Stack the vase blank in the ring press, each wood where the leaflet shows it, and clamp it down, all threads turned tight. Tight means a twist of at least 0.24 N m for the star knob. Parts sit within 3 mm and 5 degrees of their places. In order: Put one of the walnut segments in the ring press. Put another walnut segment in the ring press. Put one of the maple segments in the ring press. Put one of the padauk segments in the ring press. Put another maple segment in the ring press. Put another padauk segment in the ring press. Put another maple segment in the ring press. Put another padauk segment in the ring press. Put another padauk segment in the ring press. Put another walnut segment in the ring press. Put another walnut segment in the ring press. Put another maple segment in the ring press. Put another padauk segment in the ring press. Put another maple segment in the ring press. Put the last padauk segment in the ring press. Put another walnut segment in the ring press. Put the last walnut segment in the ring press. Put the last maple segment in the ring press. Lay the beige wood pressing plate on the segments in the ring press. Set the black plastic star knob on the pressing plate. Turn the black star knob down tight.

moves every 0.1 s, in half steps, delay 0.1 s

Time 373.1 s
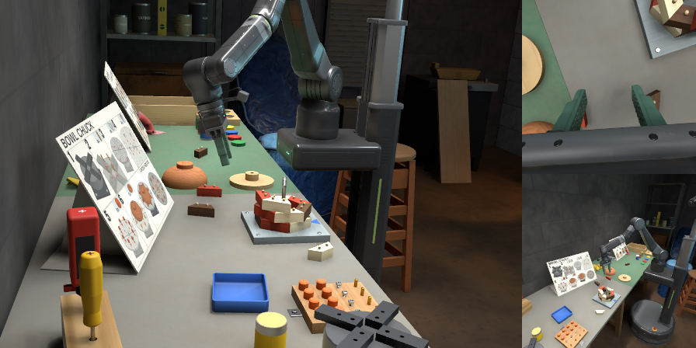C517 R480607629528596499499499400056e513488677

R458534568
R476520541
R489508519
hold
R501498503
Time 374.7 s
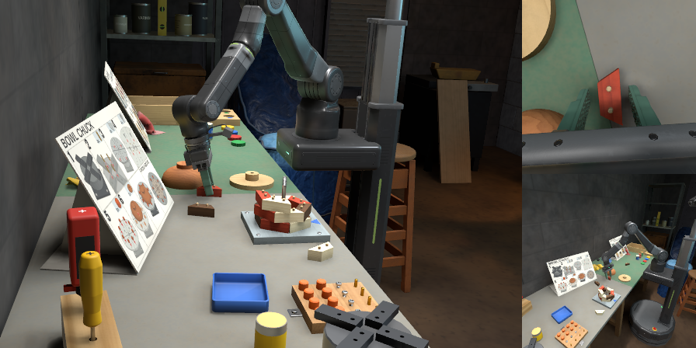C517 R474630639526597501502500400048e503498672

R501498503500500500460
R501498503500500500460
R502498501500500500460
hold
R502498501499500502471
R501498503
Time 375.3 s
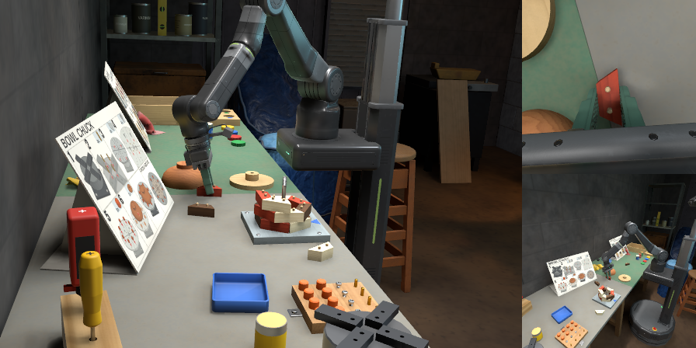C517 R474630639526597501502500400025e503498672

hold
hold
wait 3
R502482501
R502462501
R508432498500494500500
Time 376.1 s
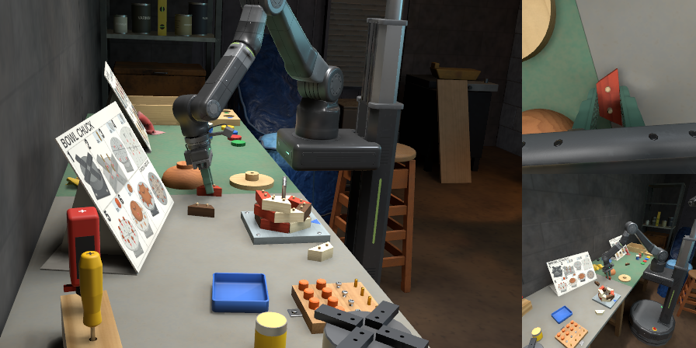C517 R474626639525597500502500400025e504496674

R518408490501484498500
R534402474500464500500
R553412457500446500500
R568430447501436498500
R575448440501432498500
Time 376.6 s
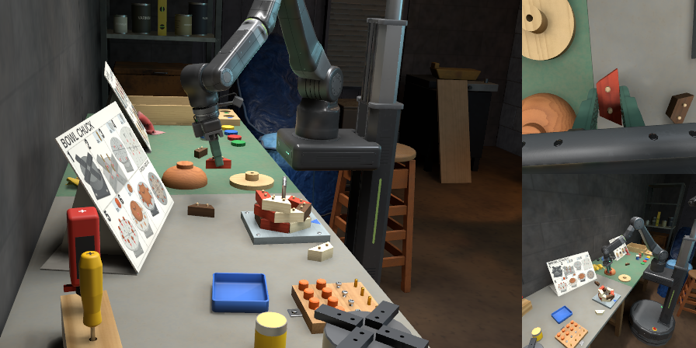C517 R483604631524597509534500406025e518486676

R579464437500432500500
R581474434500432500500
R582478432498432499500
R581482429498432499500
R580484431500432500500
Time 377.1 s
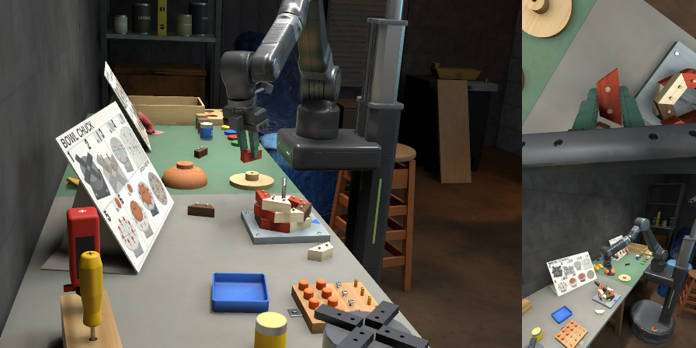C517 R504596612514597522585500447025e535488666

R581486429500432500500
R582490428500432500500
R582500428500436500500
R575518435498450499500
R565534445498466499500
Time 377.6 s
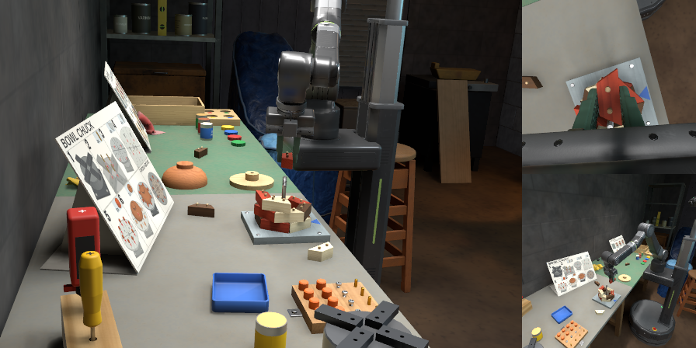C517 R526595591498596526600500507025e550498655

R538538467498482499500
R514534488
R503518499
R501504503500500500500
R499498502
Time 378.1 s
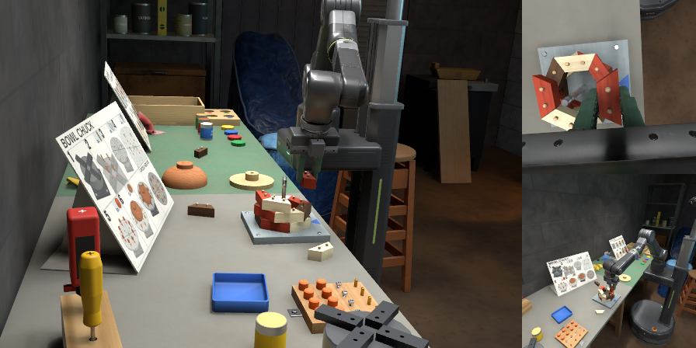C517 R533602585495597525598500519025e554504651

hold
R499502502
R499514502
R496528502
R493534500
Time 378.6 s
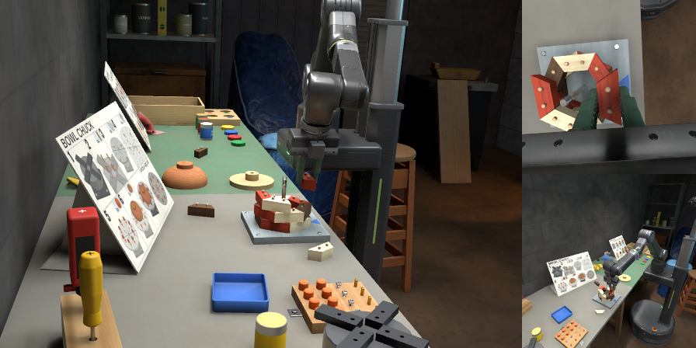C517 R533605585495597526598500519025e554505650

R493534500
R496526500
R499518502
R499514502
R501512503
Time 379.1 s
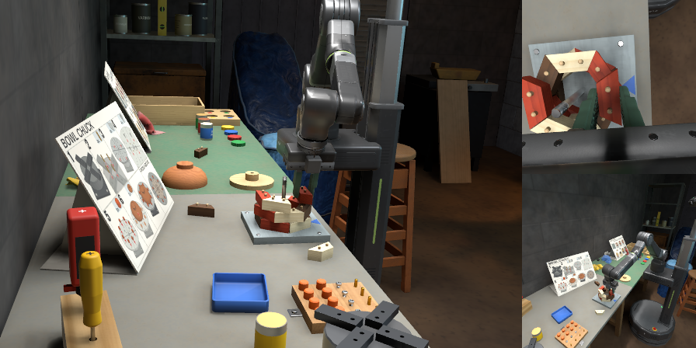C517 R532613584495597526598500519025e553509647

R501506503
hold
hold
R501500503500500500512
hold
hold
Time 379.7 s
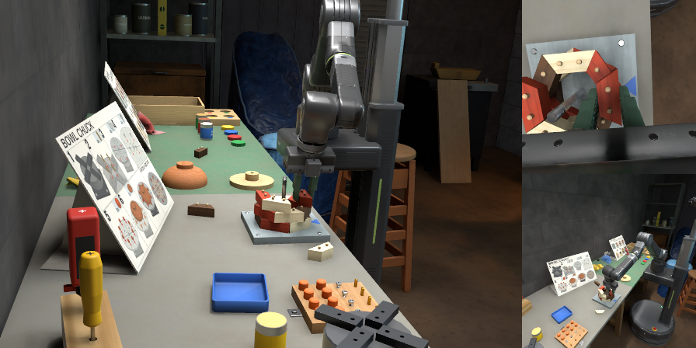C517 R532614584495597525598500519035e553509647

hold
R500498500
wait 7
R499498502
hold
hold
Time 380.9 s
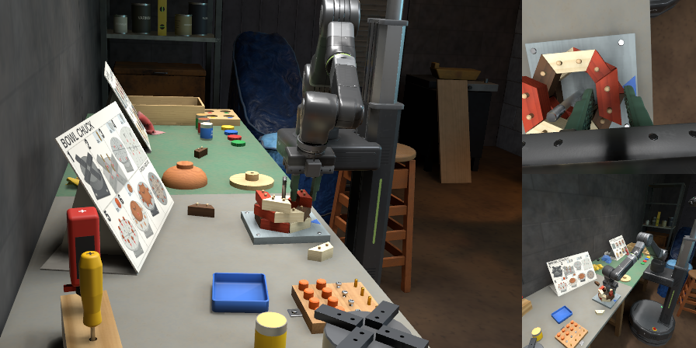C517 R532614584495597525598500519037e553509647

hold
R499482502
R498462503
R495434513
R488416528500502500500
R473424558500504500500
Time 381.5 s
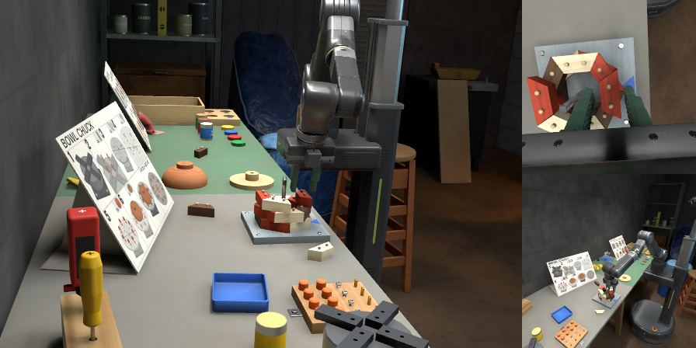C517 R531603586495597525598500519037e552501653

R459448590501506503500
R449474607500508504500
R446494615500510504519
R445508616499512506500
R445514616500514507500
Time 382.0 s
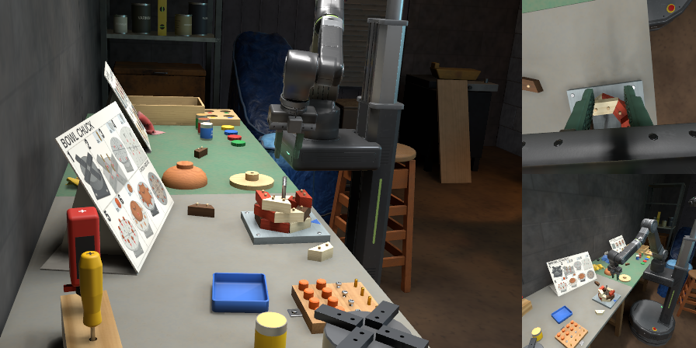C517 R519594612494597525599503512037e546482671

R445516616500514507500
R444516615500512507500
R445514616500512507500
R445514616500514507500
R446516615500514507500
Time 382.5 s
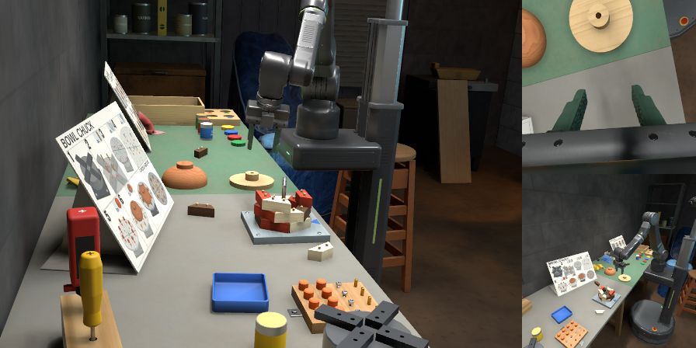C517 R503599648491596526599510497056e539473684

R446516615500514507500
R445516616500514507500
R445514616502514508500
R445514616503514506500
R446516615500514507500
